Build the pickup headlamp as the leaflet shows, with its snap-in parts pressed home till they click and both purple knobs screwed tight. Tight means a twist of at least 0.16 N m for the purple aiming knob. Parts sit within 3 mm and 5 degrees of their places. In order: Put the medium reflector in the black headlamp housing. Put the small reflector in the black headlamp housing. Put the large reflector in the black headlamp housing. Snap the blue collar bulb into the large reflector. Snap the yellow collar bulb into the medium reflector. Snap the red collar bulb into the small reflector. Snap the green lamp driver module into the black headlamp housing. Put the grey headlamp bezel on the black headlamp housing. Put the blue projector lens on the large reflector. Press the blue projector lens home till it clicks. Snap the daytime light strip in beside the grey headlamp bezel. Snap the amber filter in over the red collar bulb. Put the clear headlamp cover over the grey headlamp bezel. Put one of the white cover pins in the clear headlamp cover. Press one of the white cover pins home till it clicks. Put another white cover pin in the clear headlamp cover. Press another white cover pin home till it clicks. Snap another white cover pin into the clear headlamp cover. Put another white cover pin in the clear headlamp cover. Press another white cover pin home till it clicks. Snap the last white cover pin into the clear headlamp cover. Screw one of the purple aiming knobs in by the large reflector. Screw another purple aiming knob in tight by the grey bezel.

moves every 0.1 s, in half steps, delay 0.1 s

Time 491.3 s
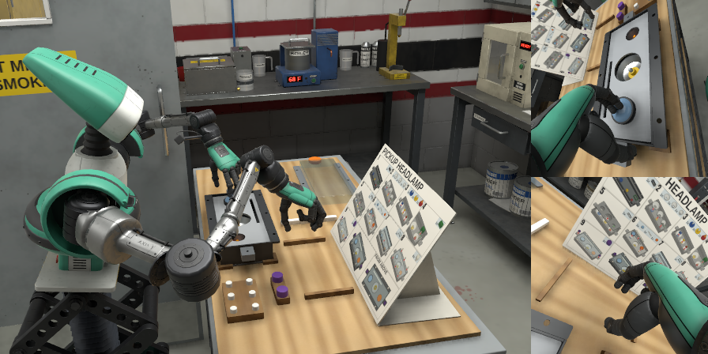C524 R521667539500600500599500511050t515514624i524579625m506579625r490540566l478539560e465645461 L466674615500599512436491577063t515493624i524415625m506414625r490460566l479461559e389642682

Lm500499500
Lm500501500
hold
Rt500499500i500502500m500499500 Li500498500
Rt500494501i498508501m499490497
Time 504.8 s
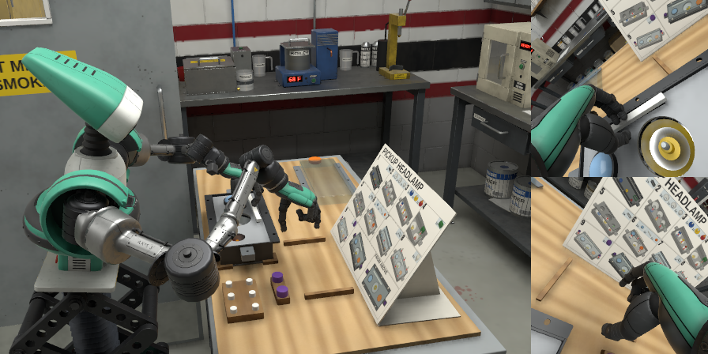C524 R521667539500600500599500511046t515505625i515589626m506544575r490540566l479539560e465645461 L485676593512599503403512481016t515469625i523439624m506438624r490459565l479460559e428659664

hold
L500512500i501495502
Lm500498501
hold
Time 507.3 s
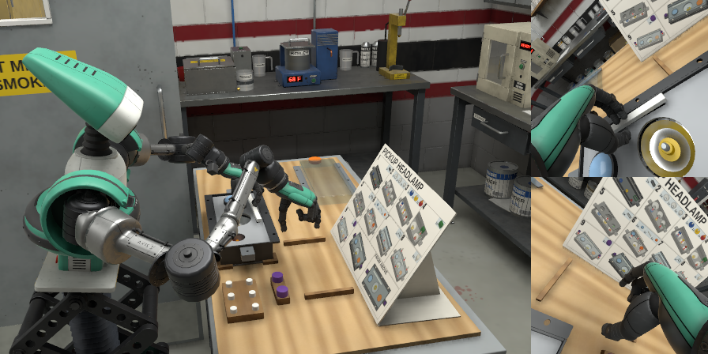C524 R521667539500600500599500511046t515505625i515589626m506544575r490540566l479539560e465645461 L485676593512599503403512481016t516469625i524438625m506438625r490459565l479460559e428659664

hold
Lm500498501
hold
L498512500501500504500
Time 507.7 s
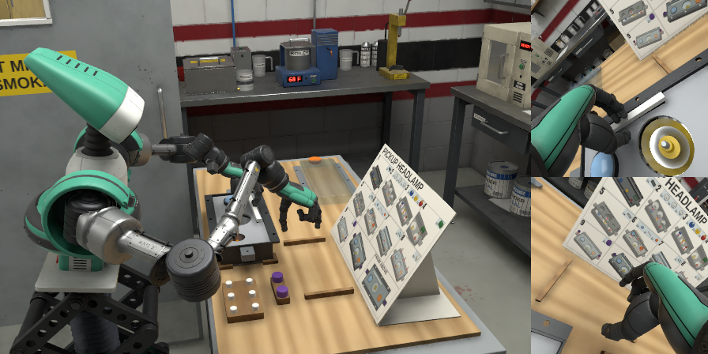C524 R521667539500600500599500511046t515505625i515589626m506544575r490540566l479539560e465645461 L485676593511599503402511481018t516469625i524436626m507436626r490459565l479460559e428658664

hold
hold
L498508502
L498504502
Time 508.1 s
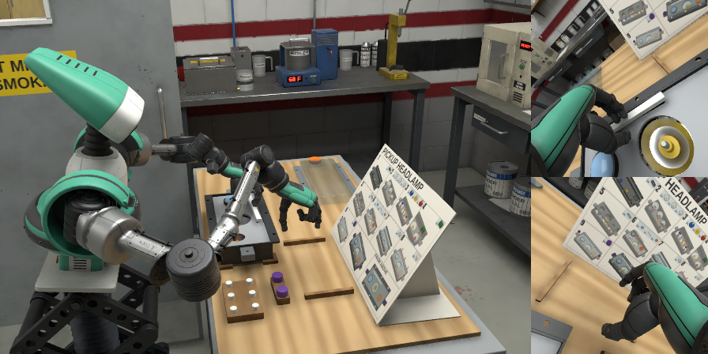C524 R521667539500600500599500511046t515505625i515589626m506544575r490540566l479539560e465645461 L485676593511599503402511481018t516469625i524436626m507436626r490459565l479460559e429658664

L502504502i500503500
L506504503
L508504501i499503499m499500500
L506504501m500501500
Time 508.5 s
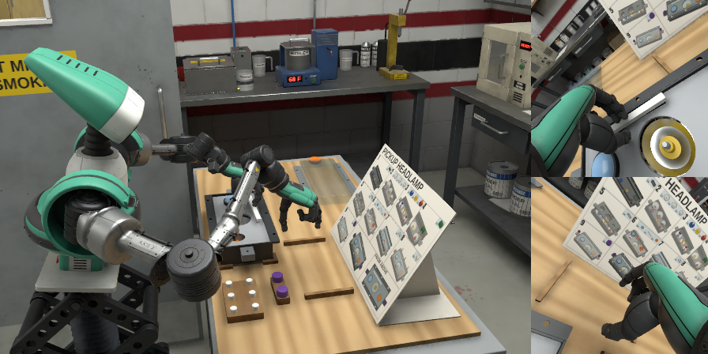C524 R521667539500600500599500511046t515505625i515589626m506544575r490540566l479539560e465645461 L486676593510599503402510481017t516469625i524439625m506436626r490459565l479460559e429658663

L498504500i499500500
L490504500i500499500m500501500
L484504497i500498500
L486504498i501498500m500501499
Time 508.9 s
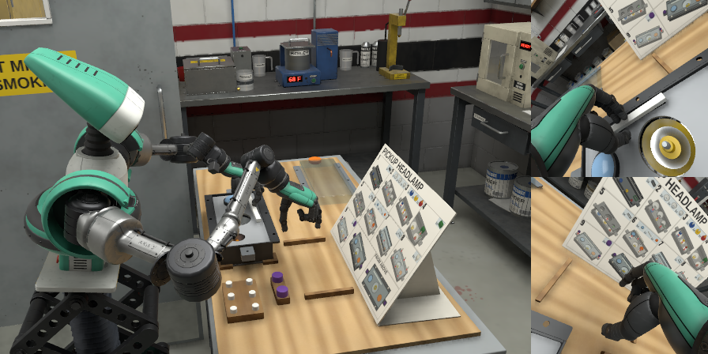C524 R521667539500600500599500511046t515505625i515589626m506544575r490540566l479539560e465645461 L484676593510599504402510481017t516469625i523438625m506436626r490459565l479460559e429658664

L494504499
L504504501
L508512501
L506520501
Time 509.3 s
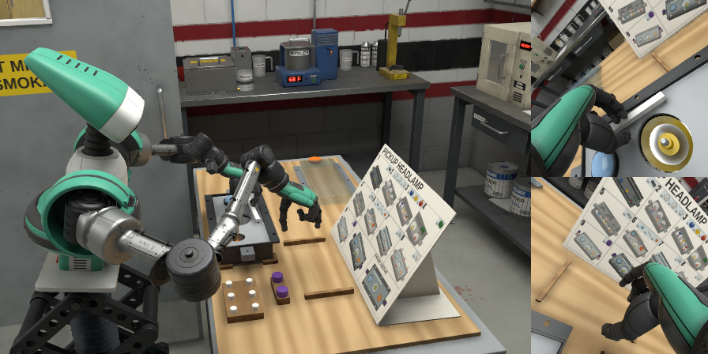C524 R521667539500600500599500511046t515505625i515589626m506544575r490540566l479539560e465645461 L485676593510599504402510481017t516469625i524437625m506437624r490459565l479460559e429659664

L504530501m500499501
L502536500
L498532500
L498516502t500502500m500502500
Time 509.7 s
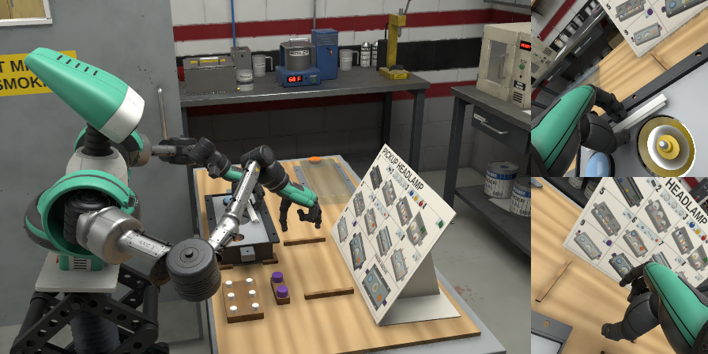C524 R521667539500600500599500511046t515505625i515589626m506544575r490540566l479539560e465645461 L485679593510599503402510481015t515466624i524436625m506436625r490459565l479460559e428660664

L500502502t500504501m500501500
L498490500t500506502
L498486500t499506502
hold
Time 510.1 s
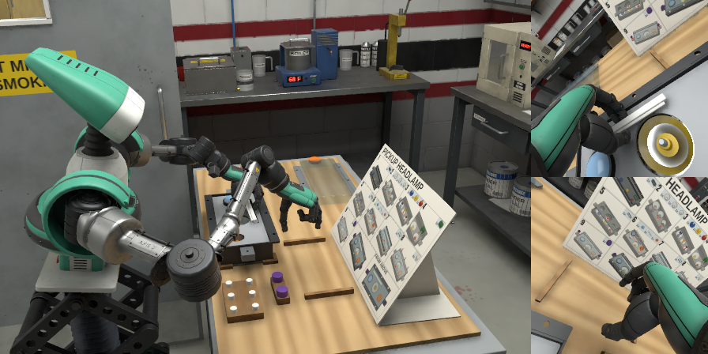C524 R521667539500600500599500511046t515505625i515589626m506544575r490540566l479539560e465645461 L485678593509600503402509481019t515471625i524436625m506437626r490459565l479460559e428659663

Lt500499500r500500501
hold
Ll500501501
hold
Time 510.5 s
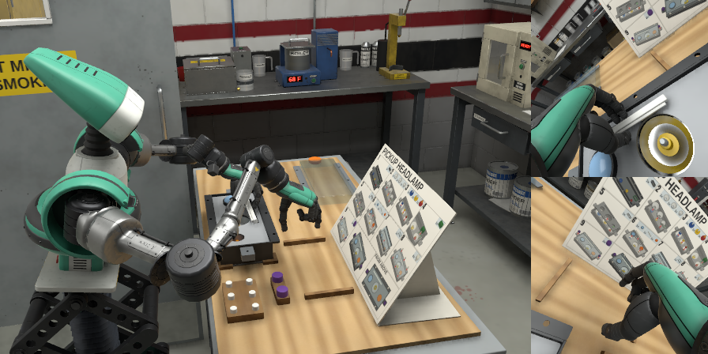C524 R521667539500600500599500511046t515505625i515589626m506544575r490540566l479539560e465645461 L485678593509600504402510481018t515470625i524436625m506437626r490459566l479461559e428659663

hold
L500504500
L502508500
L504520501
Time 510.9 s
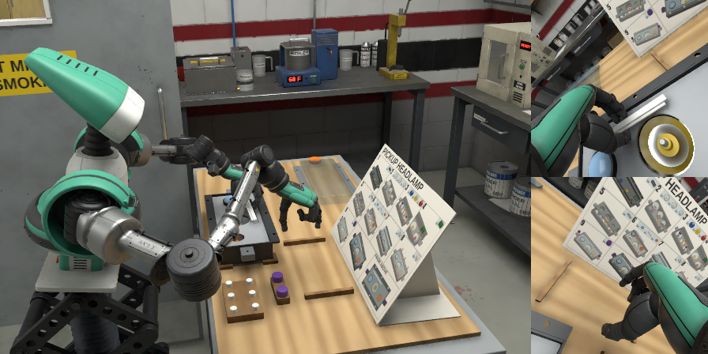C524 R521667539500600500599500511046t515505625i515589626m506544575r490540566l479539560e465645461 L485679593509600504402510481018t515470625i524436625m506437626r490459566l479461560e428660664

L504526501
L502524502
L504522503
L502506502t501502500
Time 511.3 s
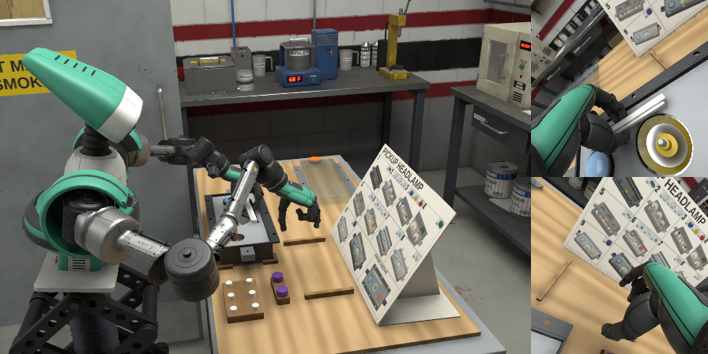C524 R520667539500600500599500511046t515505625i515589626m506544575r490540566l479539560e465645461 L485679593510599503402510481016t514468624i524436625m506437626r490459566l479461560e428660664

L500492502e504490501
L498488502
hold
hold
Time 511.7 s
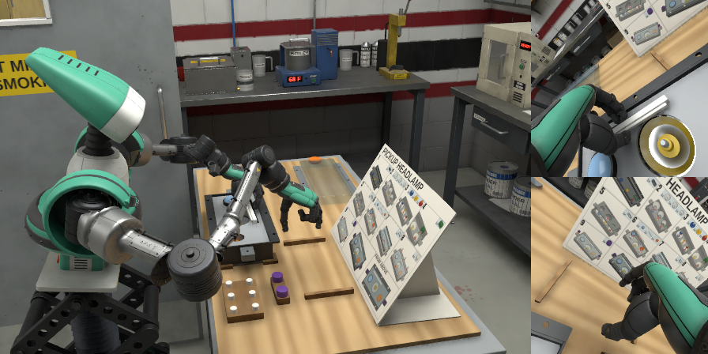C524 R521667539500600500599500511046t515505625i515589626m506544575r490540566l479539560e465645461 L485678593509600503402509481018t515470624i524436625m506437626r490459566l479461560e428659664

hold
hold
L502504500
L502510500
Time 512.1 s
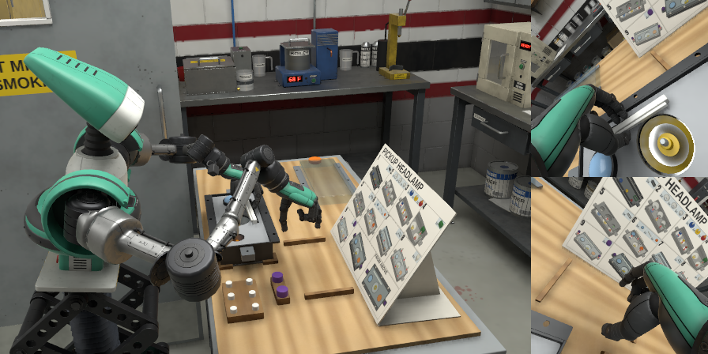C524 R521667539500600500599500511046t515505625i515589626m506544575r490540566l479539560e465645461 L485678593509600504402510481018t515470624i524436625m506437626r490459566l479461560e428659664

L504522501
L506530501
L504528501
L504524503t501500501
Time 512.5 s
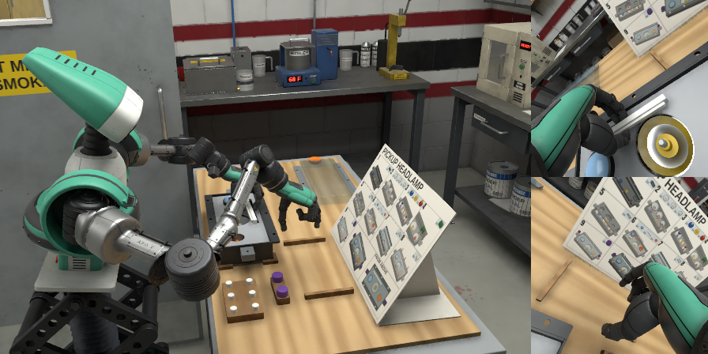C524 R520667539500600500599500511046t515505625i515589626m506544575r490540566l479539560e465645461 L485679593510599503402510481017t514469623i524436625m506437626r490459566l479461560e427660664

L502508502
L500490502
L498488500
hold
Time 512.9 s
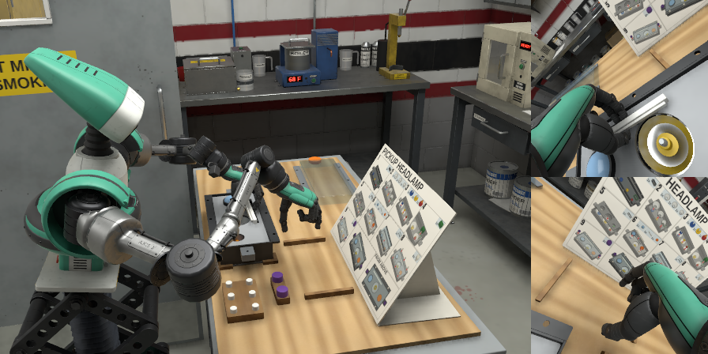C524 R522668539500600500599500511046t515505625i515589626m506544575r490540566l479539560e465645461 L485678593509600503402509481018t515470625i524436625m506437626r490459566l479461560e428659664

hold
hold
hold
hold
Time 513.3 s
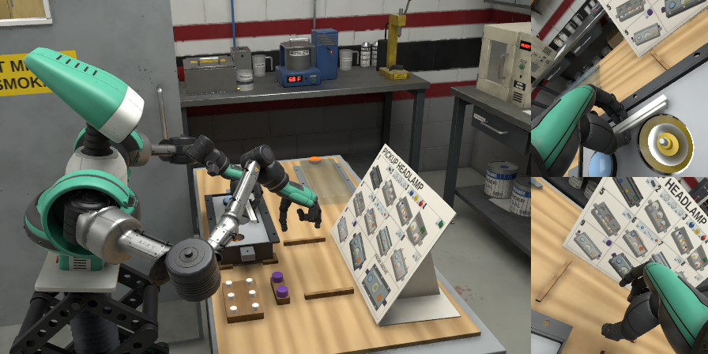C524 R521667539500600500599500511046t515505625i515589626m506544575r490540566l479539560e465645461 L484678593509600504402510481018t515470625i524436625m506437626r490459566l479461560e428659664

L502498500498500500500t500503500i500497500m500497500
L500498502496500499500
L500502502
hold
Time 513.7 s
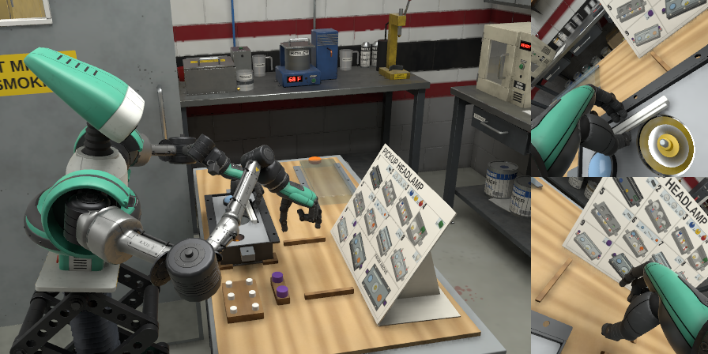C524 R521667539500600500599500511046t515505625i515589626m506544575r490540566l479539560e465645461 L485678593509600502402510481024t515473625i524434625m506434626r490459566l479461560e427659664

L500506500
L500506500
L500506500
hold
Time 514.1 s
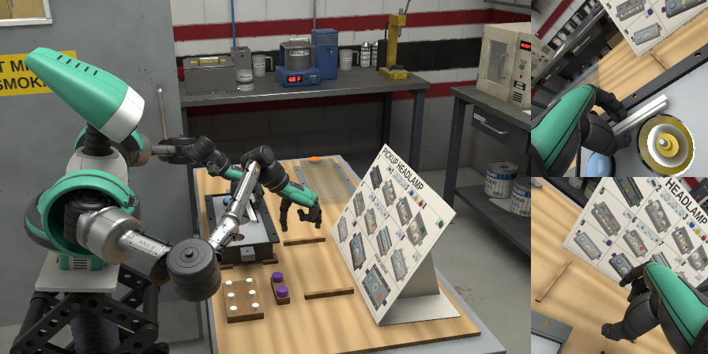C524 R521667539500600500599500511046t515505625i515589626m506544575r490540566l479539560e465645461 L485679593509600502402510481024t515473625i524434625m506434626r490459566l479461560e427660664

hold
L500498500t500496500i500503500m500503500
Lt500494500i500505500m500506500
Lt500494500
Lt500495500i500505500m500506500
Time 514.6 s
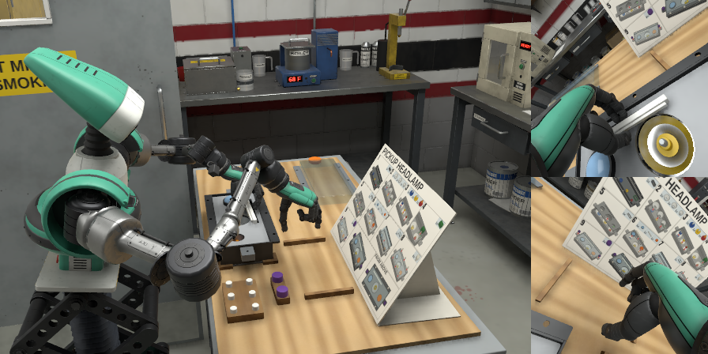C524 R521667539500600500599500511046t515505625i515589626m506544575r490540566l479539560e465645461 L485679593509600502402509481016t515469625i524437625m506438626r490459566l479461560e427660664

L498498500t500499500i500505500m500506500
Li500505500m500501500
Lt500494498i499501499m500502498
L500500500t501488497i499501499m500503498r500500498l500499498
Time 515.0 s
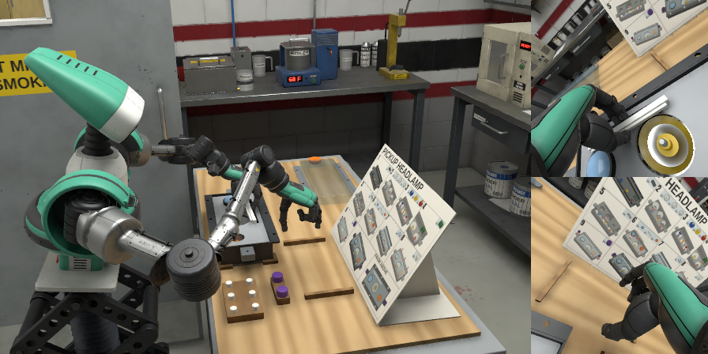C524 R521667539500600500599500511046t515505625i515589626m506544575r490540566l479539560e465645461 L485679593509600502402510481013t515469625i524441626m507440626r490459566l479461560e427660664

Lt501485495i499503498m499506497r500500497l501500497
Lt501487496i499505498
Li499506498m499507497r500500497l501499497
R497498483 L500496500r500500497l501500497
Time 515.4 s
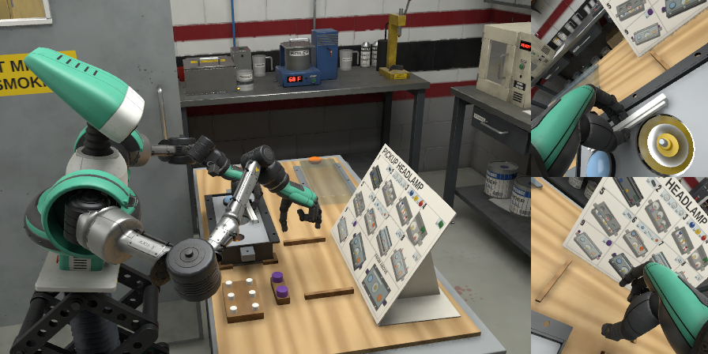C524 R521667539500600500599500511046t515505625i515589626m506544575r490540566l479539560e465645461 L485679593509600502402510481011t515466624i524439625m506440626r490459563l479461557e427660664

R494494452500498500500 L500488500
R488490423500496500500e452488433 L506478501r500500497l500500498
R485490404500494500500 L516470501
R487488405500494498500 L540470504r500500497l500499498
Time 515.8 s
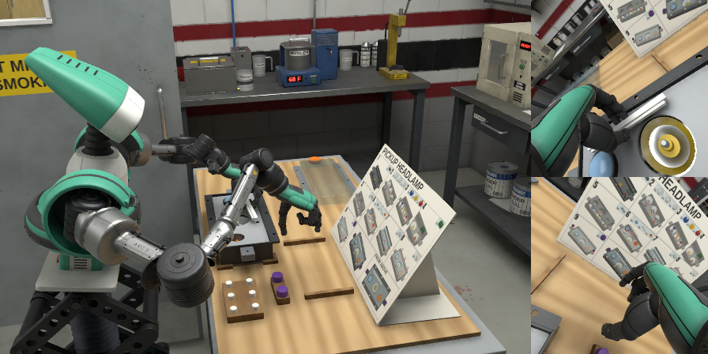C524 R520666529500600500599500513046t515505625i515589626m506544575r490540566l479539560e457643450 L486676593509600502402510481011t515466624i524439625m506440626r490460560l479461554e428658664

R490492415500494500500 L571480510500502500500
R493494442 L595490513e525488486
R496496473 L603496515r499499498l500499499e528488480
R499498494 L601500514500502498500e528492478
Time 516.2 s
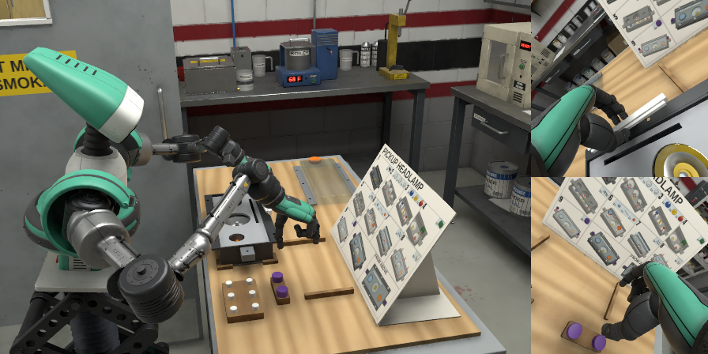C524 R518665513500600500599500516046t515505625i515589626m506544575r490540566l479539560e447642441 L500673595509600502402509482011t515466624i524439625m506440626r491460558l479460552e434656660

L601508514e527496474
L591526511498502498500r500498499l500499499
L576552508
L554572505
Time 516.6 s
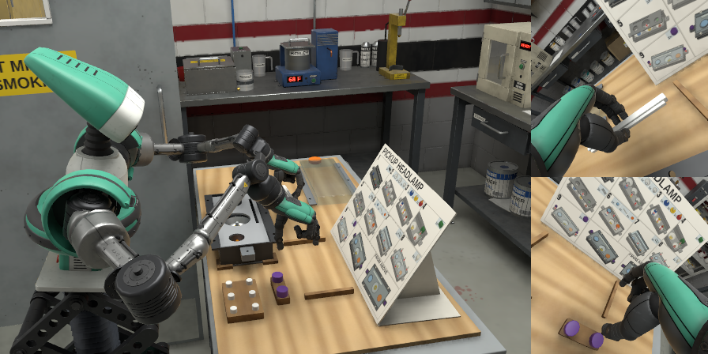C524 R518664513500600500599500516046t515505625i515589626m506544575r490540566l479539560e447642441 L520676597509600501402509483011t515466624i524439625m506440626r490458556l478459551e438657655

L534574503
L518560501500502498500
L506542501
L500526500
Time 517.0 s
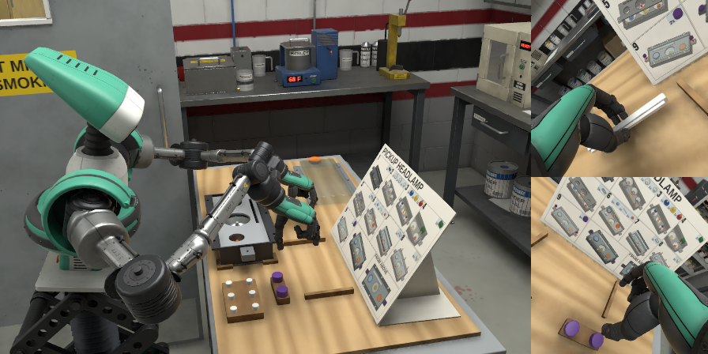C524 R518665513500600500599500516046t515505625i515589626m506544575r490540566l479539560e448642441 L526689598509600501402509484011t515466624i524439625m506440626r490457556l478458551e438661653

L498516500
L498512500
L500508500
L500506500
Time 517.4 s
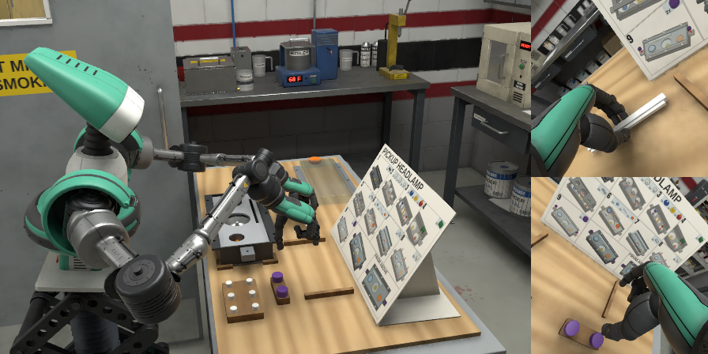C524 R518664513500600500599500516046t515505625i515589626m506544575r490540566l479539560e448642441 L526693598509600501402509484011t515466624i524439625m506440626r490457556l478458551e437663653

Lt500489496
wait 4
R500500500
hold
hold
R500500500 Lt500494499i500503499m500503499
L498498500t501500500i500501500m500501500
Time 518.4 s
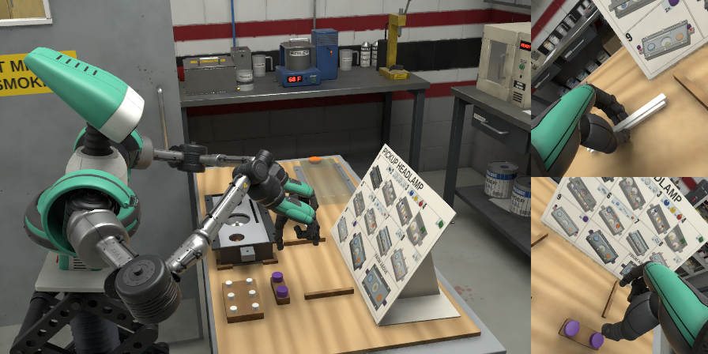C524 R518665513500600500599500516046t515505625i515589626m506544575r490540566l479539560e448642441 L526693598509600501402509484011t515467624i524440625m506440625r490457556l478458551e437663653

Lt500501500i500499500m500499500
Lt500501500i500498500m500498500
L500498500t500502500i500497500m500497500
L500494500t500503500i500497500m500497500
